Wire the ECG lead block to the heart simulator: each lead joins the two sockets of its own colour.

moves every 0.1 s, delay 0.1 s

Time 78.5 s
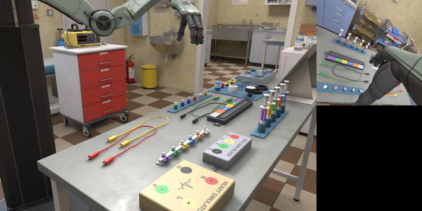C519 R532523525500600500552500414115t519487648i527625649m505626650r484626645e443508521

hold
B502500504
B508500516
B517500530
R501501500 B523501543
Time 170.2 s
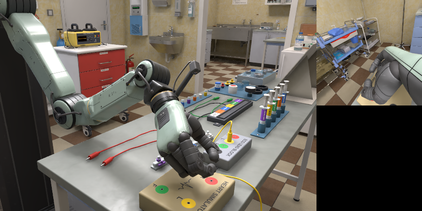C519 R533572363565572475464501407012t522534629i523578630m508552589r487548580e439569445

R526506520507505518500
R523507518507504516500
R520508513506503513500
R517509509504503510500
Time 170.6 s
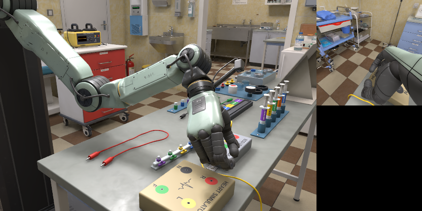C519 R543575372543588480457501410012t522534629i523579630m508552590r487549580e455553445

R512510504
R508508501501500502500
R504505499
hold
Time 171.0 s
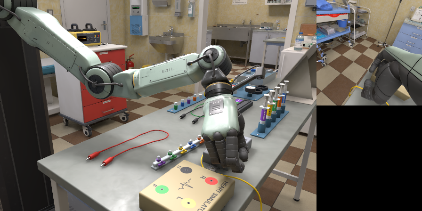C519 R548579374536592482455500411012t522534629i523579630m508552590r487549580e460547444

hold
hold
R504503504498503498500
R509506507497505497500
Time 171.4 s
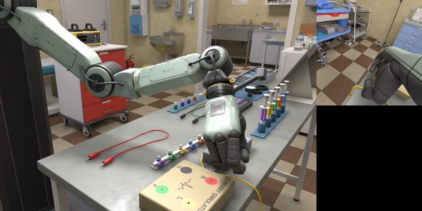C519 R549580374537591480453500412012t522534629i523579630m508552590r487549580e460547445

R511511508496506497500
R510515506496506496500
R508520504497504497500
R506521502499502499500
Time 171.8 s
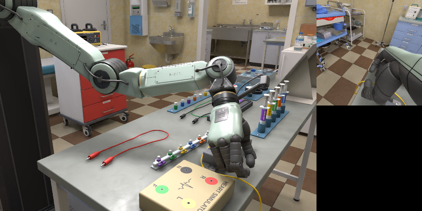C519 R553587376539588472446497416012t522534629i523579630m508552590r487549580e463545448

R504519501
R502516500
R500512500
R499509500
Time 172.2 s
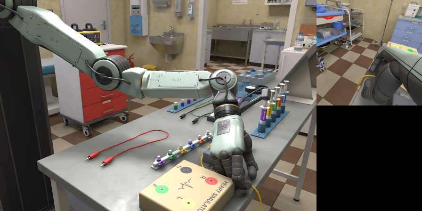C519 R555593376539588472446497416012t522534629i524579630m508552590r487549580e464543448

hold
Ri499499500
Ri499498500
hold
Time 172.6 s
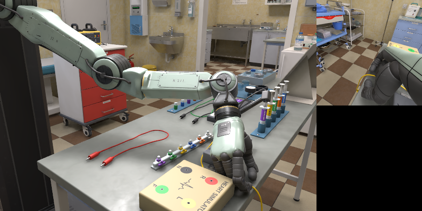C519 R555593376538588472446496416013t522534629i524579631m508552590r487549580e465542448

hold
Ri499498500
Rt500502500i500497500
R499505501t500505500i500494500
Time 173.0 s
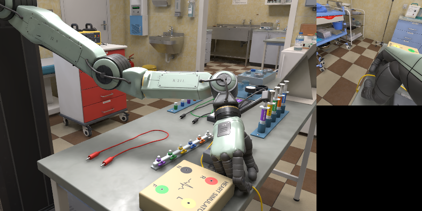C519 R555593376538588472447496416012t522534629i523578631m508552590r487549580e465542448

R500505501
R500504501i500494500
Ri500494500
Rt500501499i501494499
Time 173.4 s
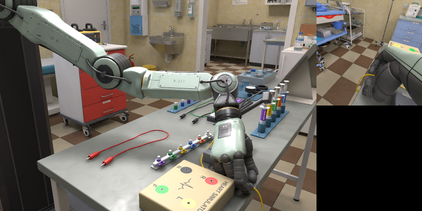C519 R555594376538588472447497416004t522539629i524572632m508552590r487549580e465541447

Rt500502500i501494499
R499501501t500503500i501494500
Rt499504500i500495500
Rt499504500i500495499
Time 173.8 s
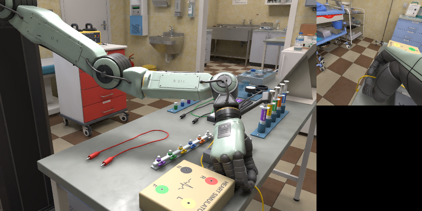C519 R555594376539588472446497416000t523542629i525564631m508552590r487549580e465542448

Rt499504500i500495499
Rt500504500
Rt500505500
hold
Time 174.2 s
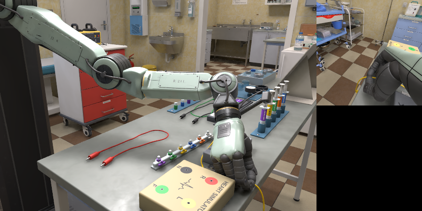C519 R555594377539588472446498416000t522545629i525562631m508552590r487549580e465542448

Rt500504498i501496497m500500499r500500499
Rt501508495i502491494m500500497r500500497
Rt502513492i503487491m500500496r500500496
Rm500500496r500500496
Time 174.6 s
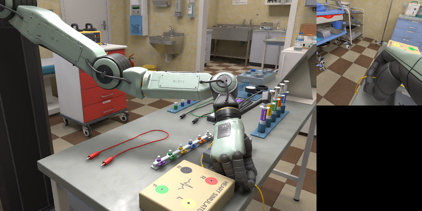C519 R555594376539588472446498416000t523546629i525561631m508552587r487549577e465542448

Rm500500496r500500497
Rm500500496r500500497
R500497499m500500496r500500497
R501493498m500500496r500501497
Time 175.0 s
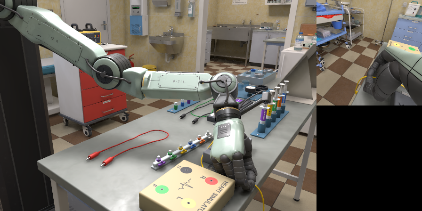C519 R555594376539588472446497416000t523546629i525561631m508552582r487549573e465542448

R503486498t501510495i502490494m500500496r500501497
R504480498t500506497i501493496m500500496r500501497
R503475497m500501497r500501497
R503471496r500501498
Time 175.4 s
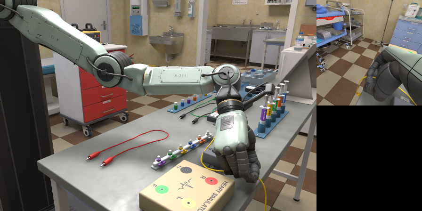C519 R556586375539588472446498416000t523545629i525561631m508553577r487550569e466539447

R503469496500499499500m500501499r500502498
R503468496499498498500
R501470497499498497500
R501470497499498497500
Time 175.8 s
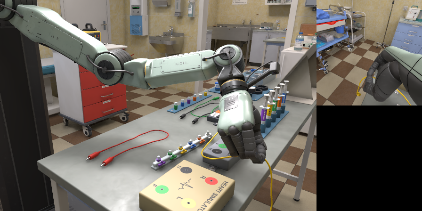C519 R557572374542586473448498415000t523545629i525561631m508554576r487552567e466538446

R500470497499498497500
R500469497499498496500
R498470497498499496500
R497470498498499497500
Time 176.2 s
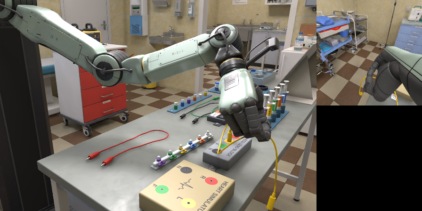C519 R557559372547584472450499414000t523545629i525561631m508554576r487552567e465539445

R495470498499498498500
R493470498499498498500
R491474498
R491478499500500499500
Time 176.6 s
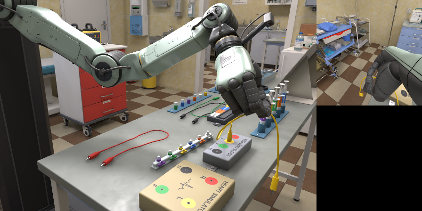C519 R554546372550582472452500412000t523545629i525561631m508554576r487552567e465539444

R492483499
R493487499
R495492499
R497495500
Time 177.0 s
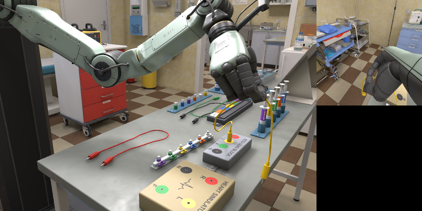C519 R552540371551582472452500412000t523545629i525561631m508554576r487552567e465539443

R498497500
hold
hold
hold
R497499499
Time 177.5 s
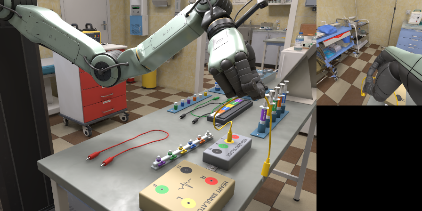C519 R551539371551582472452500412000t523545629i525561631m508554576r487552567e465539443

R493497497
R487496496
R481496495
R476496493500499500500
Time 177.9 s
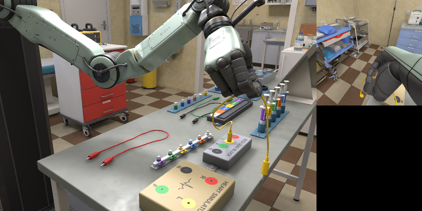C519 R547538370551582472452500412000t523545629i525561631m508554576r487552567e463542442

R473496492500498500500
R471497492500497501500
R471498493500497501500
R471500492500498500500t501508496i502492495
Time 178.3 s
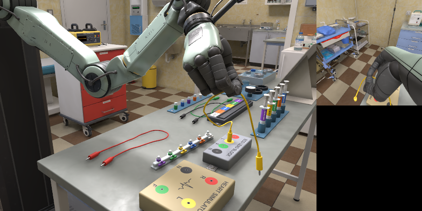C519 R535536367551582474455500411000t523545629i525561631m508554576r487552567e456549439

R472502493501498500500t501509496i502490494
R475502494501498500500t501511495i502489493
R479502495500498501500t500509495i500491494
R484503496t500508496i500492495
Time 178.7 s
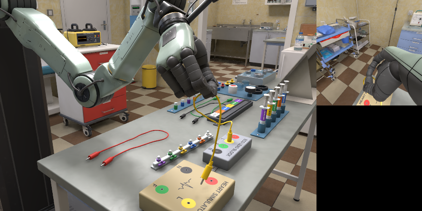C519 R523537364553582476458500409000t524546629i527561631m508554576r487552567e450555436

R489504497t499507497i498493496
R492503498t498506497i496495496
R495502499i499494496
R498501499
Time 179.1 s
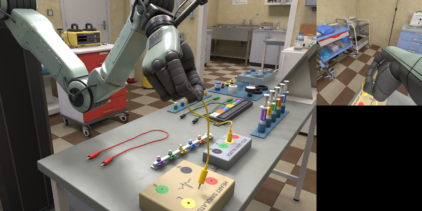C519 R518538363552582476458500409000t523545629i525561631m508554576r487552567e448557436

hold
R500500500
hold
hold
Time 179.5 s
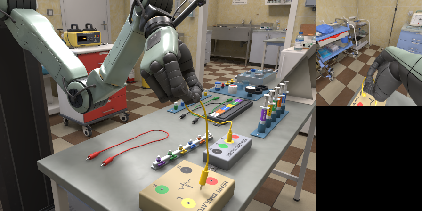C519 R518538362552582476458500409000t523545629i525561631m508554576r487552567e448557436

R498500501
R496502502
R492504503
R490506504
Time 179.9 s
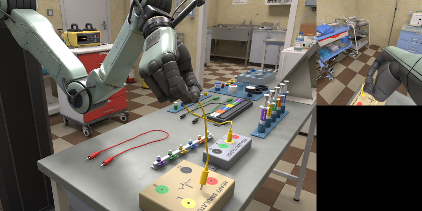C519 R517539363552582476458500409000t523545629i525561631m508554576r487552567e446558436

R487508505
R486510506500500499500
R486511506500501499500
R486512506499502499500
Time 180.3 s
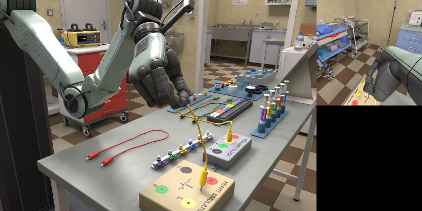C519 R511543365553581476458500409000t523545629i525561631m508554576r487552567e442564439

R486512506499502498500
R486512506499502498500
R486512505499502498500
R487513505499502498500
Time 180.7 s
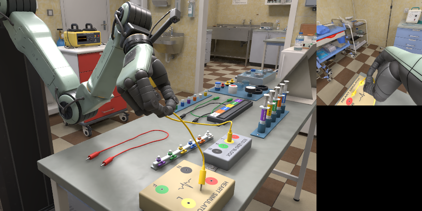C519 R505548368554579473455500411000t523545629i525561631m508554576r487552567e435571443

R487513505499502498500
R487514505
R488514505500501499500
R489514505500502498500
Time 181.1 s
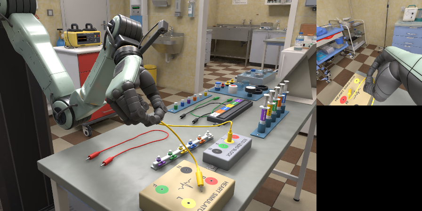C519 R499554370556578471453500412000t523545629i525561631m508554576r487552567e428576446

R490515506
R491516506
R493514505499500500500
R495512505
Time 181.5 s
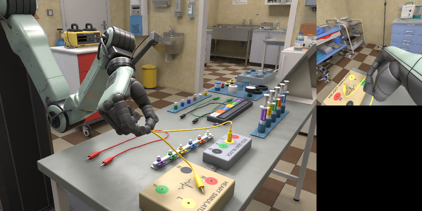C519 R495560372557577470452501412000t523545629i525561631m508554576r487552567e422581451

R497510504
R498507503
R498505502
R499503501
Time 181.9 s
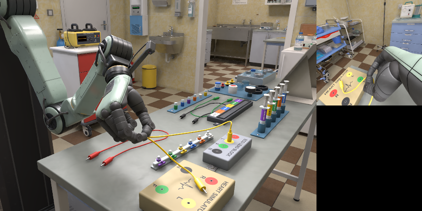C519 R494564374557576469452500412000t523545629i525561631m508554576r487552567e419583453

hold
hold
hold
R501504499t500505497i501495496m500500501r500499501
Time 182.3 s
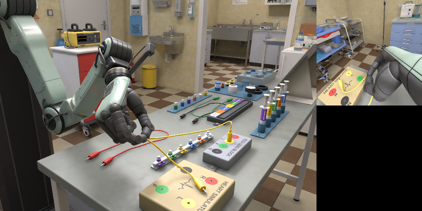C519 R494565374557576469452500412000t523545629i525561631m508554576r487552567e419583453

R502509499501501500500t500500499i500503498m500499506r500498505
R503512499502504503500t500494499i499511499m500499512r500497508
R503512499503506505500t500491500i499513500m500500508r500499506
R504511499504507506500t500492501i499511501m500500503r500499507
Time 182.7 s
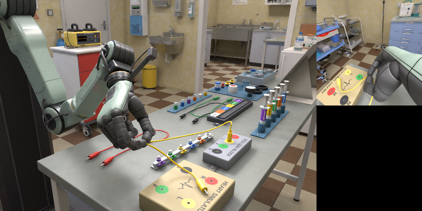C519 R494570374552579468447500415003t522540628i524572630m508553586r487549574e421582453

R504510499504507506500i499505501m500500504r500499506
R503509500503506505500t500499500
R503509500502504504500
R502507499
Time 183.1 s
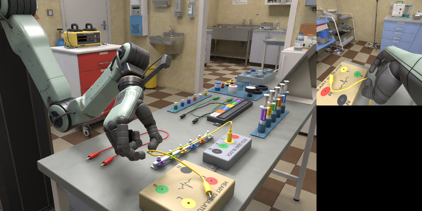C519 R495574373544584468441500420009t522536629i523577631m508552589r487548580e426579452

R501505499i500500499
R501503500
hold
hold
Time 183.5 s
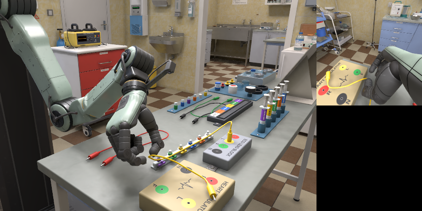C519 R496576373542585468440500420009t522536628i523576630m508553590r487548580e426579452

hold
hold
hold
hold
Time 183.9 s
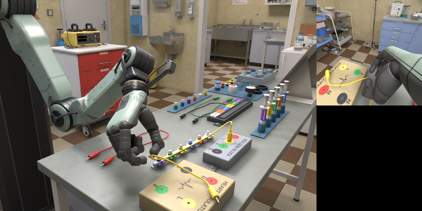C519 R496576373542585468440500420009t522536628i523577630m508553590r487548580e426579452

R496501499
R493503498
R490504498501500500500
R489505497501500501500
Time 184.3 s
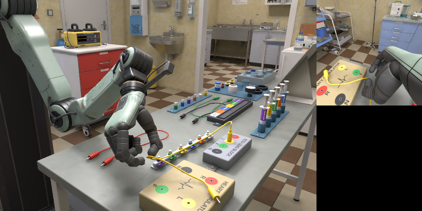C519 R494577373542585468440500420009t522536628i523577630m508553590r487548580e424580452

R489507497501500502500
R490508497502500502500
R492507497
R493506497
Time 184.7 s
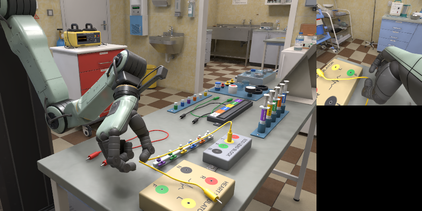C519 R489580371541586470440501420009t522536628i523577630m508553590r487548580e421582452

R495505498
R497503499
hold
R500500500
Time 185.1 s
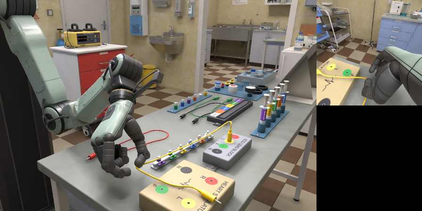C519 R488582371540587470440501420009t522536628i523577630m508553590r487548580e419582452

R500500500
hold
hold
hold
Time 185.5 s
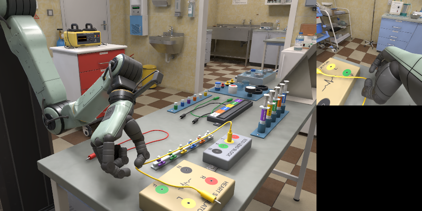C519 R488582371540586470440501420009t522536628i523577630m508553590r487548580e419582452

R496501502
R492503504500500501500
R490505506501500502500
R489506507501500502500
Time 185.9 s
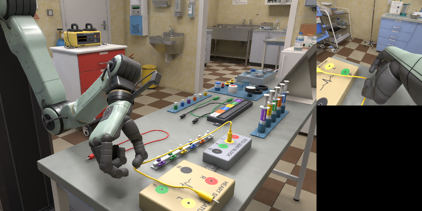C519 R485583372540587470440500420009t522536628i523577630m508553590r487548580e417583453

R490505506501500502500
R492504504
R494504503501500501500
R495503502
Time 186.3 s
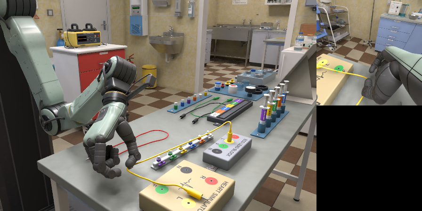C519 R481585374538588472440500420009t522536628i523577630m508553590r487548580e414585455

hold
hold
hold
R500500500
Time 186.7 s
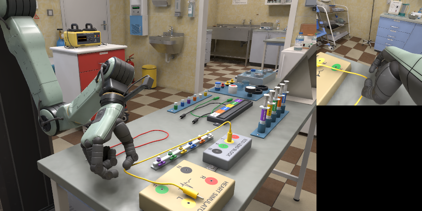C519 R480585375537588472440500420009t522536628i523577630m508553590r487548580e414585455

hold
hold
R502501503501500499500
R505501506503499498500
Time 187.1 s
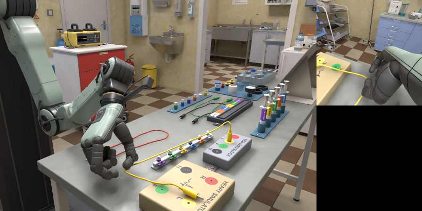C519 R481586375538588473440501420009t522536628i523577630m508553590r487548580e414585455

R506500507506498495500
R506500506509497493500
R505499505510497492500
R505497504510497492500
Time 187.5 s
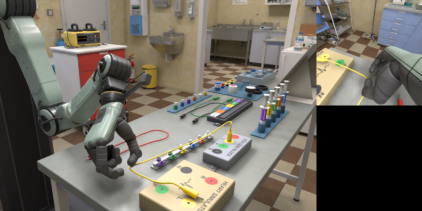C519 R484585378547587484444516419009t522536628i523577630m508553590r487548580e414585453

R506493504509497494500
R507489502506498496500
R508486500503499498500
R507484499
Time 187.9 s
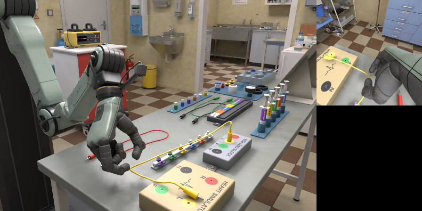C519 R487581380553585494448527419009t522536628i523577630m508553590r487548580e417582449

R507485498
R505487497
R504490497
R503493497
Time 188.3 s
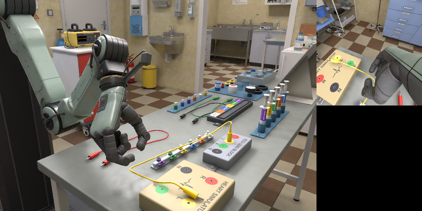C519 R489575379553585494448527419009t522536628i523577630m508553590r487548580e422580446

hold
R500498500
hold
R500500500
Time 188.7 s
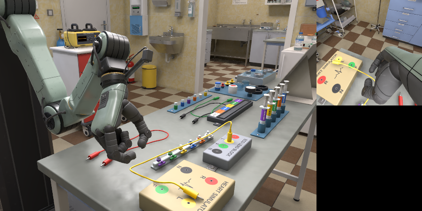C519 R490574379553585494448527419009t522536628i523577630m508553590r487548580e423579446

R501500499
R505496495499499499500
R511490490497499498500
R519484482
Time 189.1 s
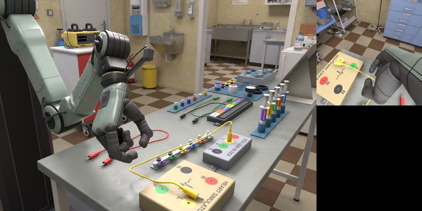C519 R492572376554584493449526418009t522536628i523577630m508553590r487548580e424578444

R526482477498500500500
R527489475496500507500
R526499477493500514500
R523505480491499515500
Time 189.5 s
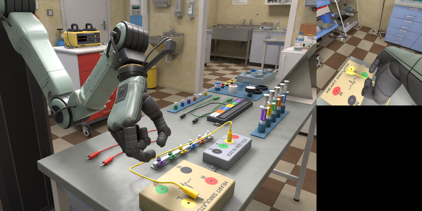C519 R503568365545588488447516417009t522536628i523577630m508553590r487548580e436568438

R519509484490498513500
R515514487492498510500
R512517490495498506500
R508515493497499503500
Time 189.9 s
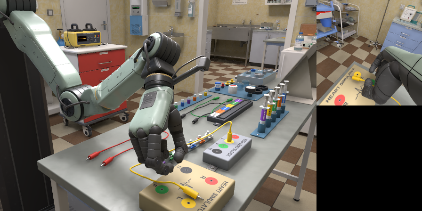C519 R510574359531593480448499414009t522536628i523577630m508553590r487548580e441565438

R506511496
R503506498
hold
hold
